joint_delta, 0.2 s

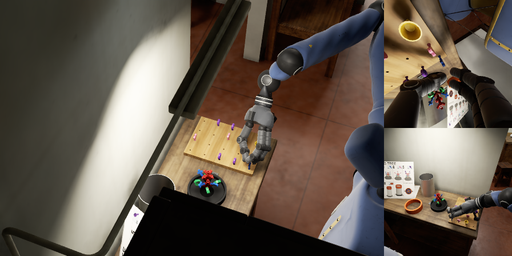R joints 122 68 -110 138 -39 34 27, 487 -113 68, -14 73 -67, -86 25 45, 5, tips 0 -15 176, 15 13 178, -15 13 178. Torso joints 458. Camera 110 1013 1655, 30 -56 -78, -87 -49 2

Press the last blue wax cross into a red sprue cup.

R500499500500499500501500t500500500i500500500m500500500
